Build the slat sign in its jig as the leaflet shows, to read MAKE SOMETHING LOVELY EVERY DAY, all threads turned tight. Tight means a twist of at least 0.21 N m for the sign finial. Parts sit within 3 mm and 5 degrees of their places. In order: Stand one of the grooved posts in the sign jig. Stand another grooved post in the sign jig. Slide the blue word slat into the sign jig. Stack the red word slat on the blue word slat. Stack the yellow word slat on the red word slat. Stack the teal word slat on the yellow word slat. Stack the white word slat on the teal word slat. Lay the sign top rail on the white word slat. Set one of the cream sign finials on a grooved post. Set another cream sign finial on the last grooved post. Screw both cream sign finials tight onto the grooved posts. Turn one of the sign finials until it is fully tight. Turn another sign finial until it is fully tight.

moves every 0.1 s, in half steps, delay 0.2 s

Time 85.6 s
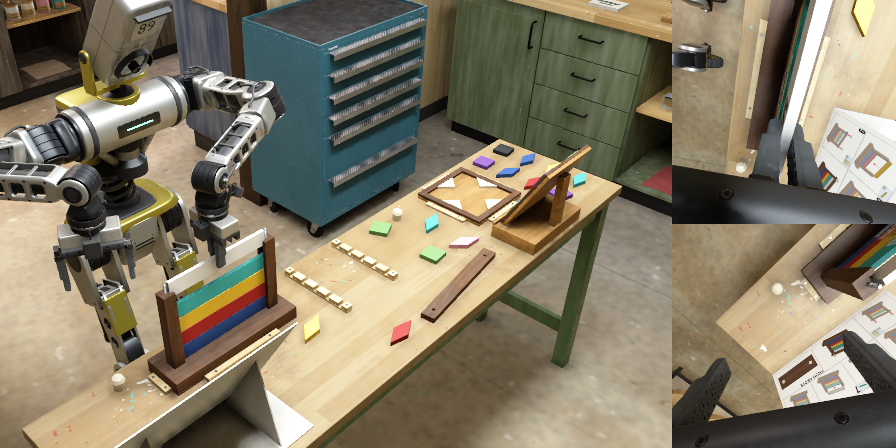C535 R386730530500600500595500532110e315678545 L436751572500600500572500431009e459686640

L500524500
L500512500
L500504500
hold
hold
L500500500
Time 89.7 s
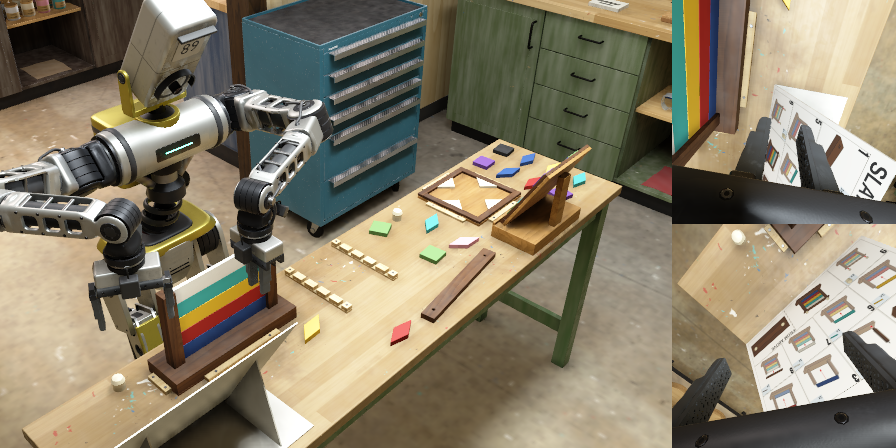C535 R411730500500600500596500528110e340678520 L463743540500600500569500428027e486683610

B518500498
hold
hold
hold
hold
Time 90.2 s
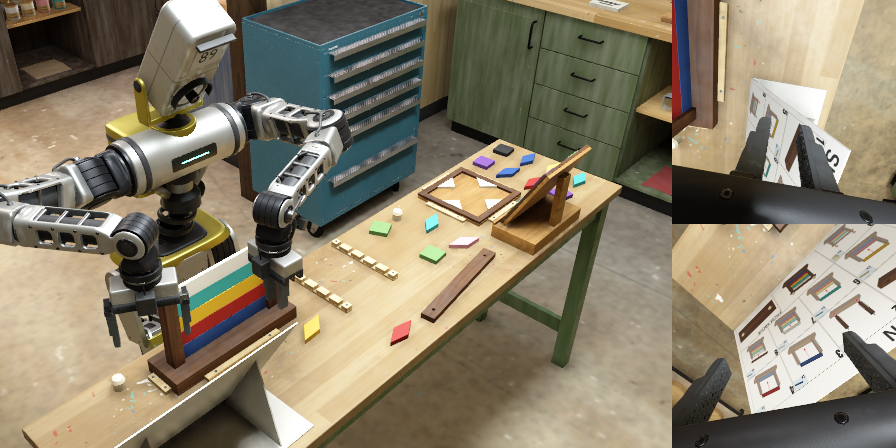C535 R418730492500600500596500527110e349678510 L470743531500600500569500427027e496683598

hold
hold
hold
L517506514
L537514532500498500503
L559524551
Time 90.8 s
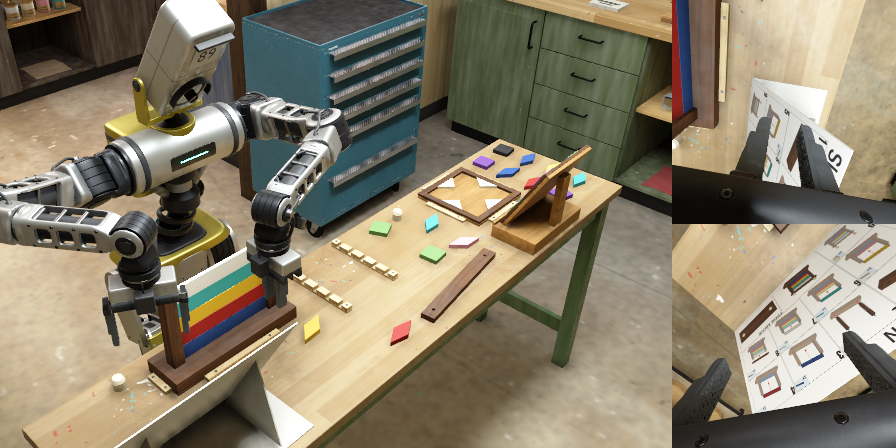C535 R418730492500600500596500527110e349678510 L470743532500600500569500427027e496683599

L573530565500496500504e561506565
L584534574e563506580
L592534579500496500503e561510587
L593536583500496500500e554516589
L595538583502496500500e546518592
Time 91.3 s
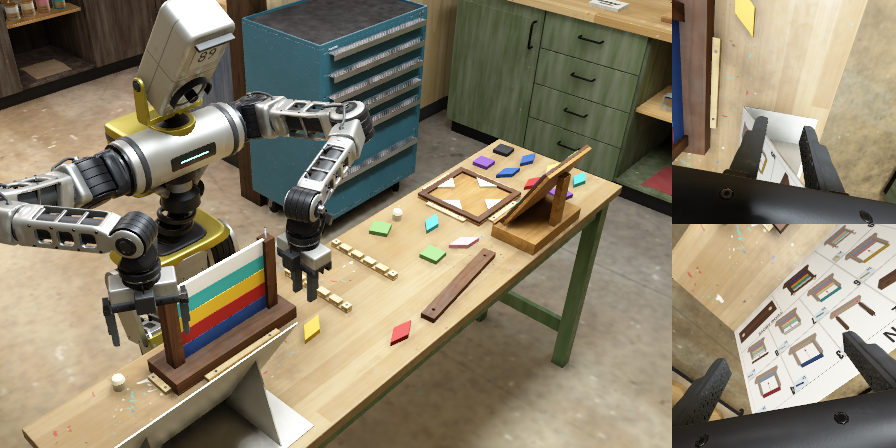C535 R418730492500600500596500527110e349678510 L487749545500600500570500429033e510685613

L593538581502496500500e536518589
L593538581500496500505e529518586
L593536581500496500500
L593536581500494500503
L593536583
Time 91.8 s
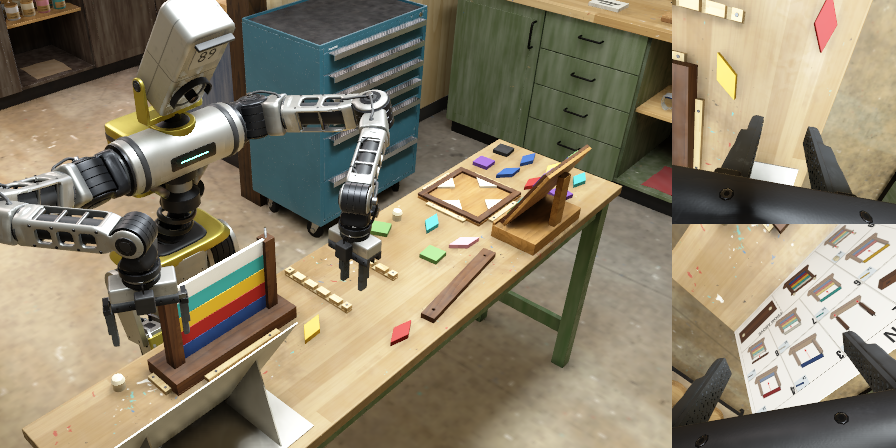C535 R418730492500600500596500527110e349678510 L513759567500600500573500432041e522689638

L595538583502496498503e504516569
L595538581502496498500
L594536579500494500500
L593536581500494500500
L593536581500496498505
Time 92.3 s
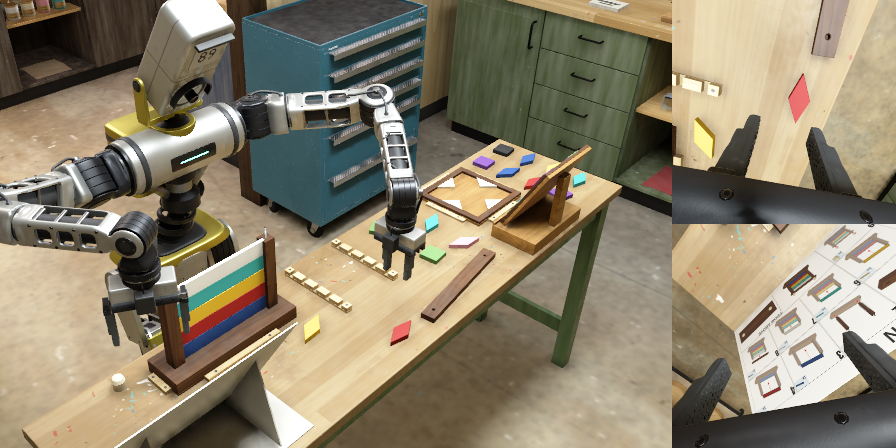C535 R418730492500600500596500527110e349678510 L539769589500600500576500435047e525695658

L593536581500496498500e497516526
L593536581500496500503e498514514
L593536581500496500500e500518502
L586538576500496498500
L573540563500496498500
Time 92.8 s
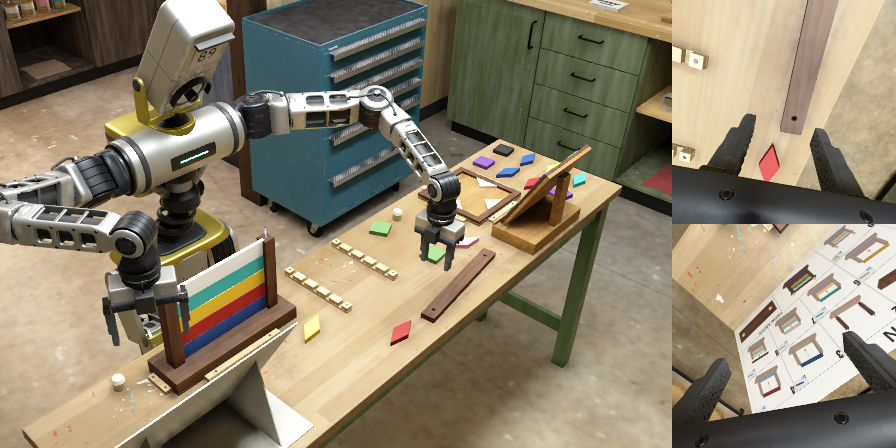C535 R418730492500600500596500527110e349678510 L564779611499600500579500438055e525701667

L557542549
L533546528
L515542510
L504526500
hold
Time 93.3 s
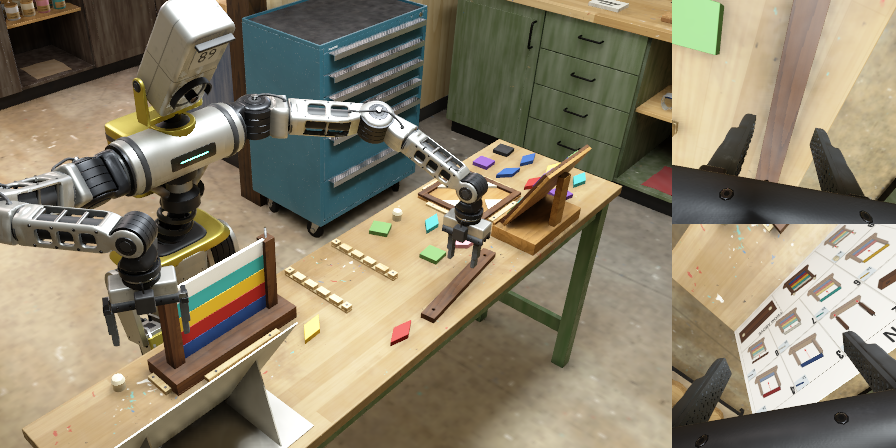C535 R418730492500600500596500527110e349678510 L582791627499600500580500440055e525710662

hold
hold
L500522500
L500544500
L498556500
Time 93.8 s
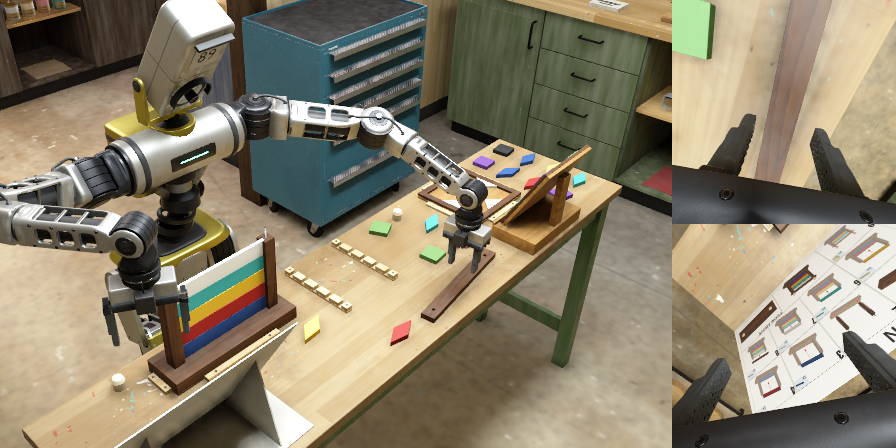C535 R418730492500600500596500527110e349678510 L583794627500600500580500440055e525712660

L500554498
L500544498
L500532500
L500518500
hold
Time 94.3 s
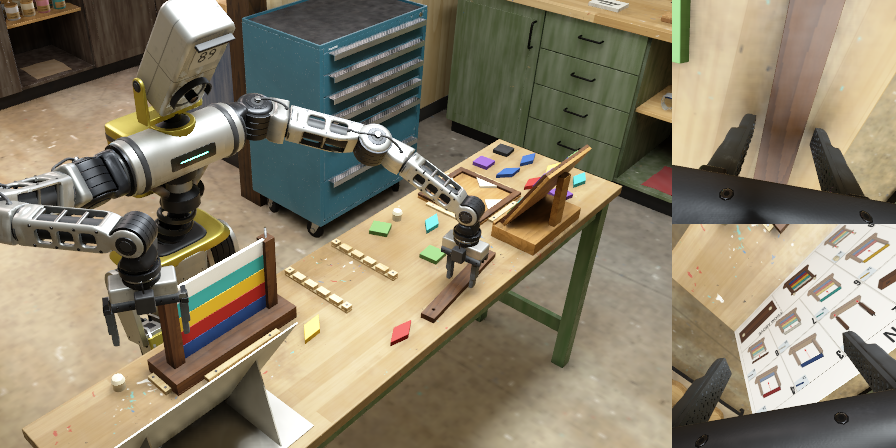C535 R418730492500600500596500527110e349678510 L582807626500600500580500440055e523721653

hold
L502498500500498500460
L502500502500498500460
L500500500500500500460
L500500500500500500490
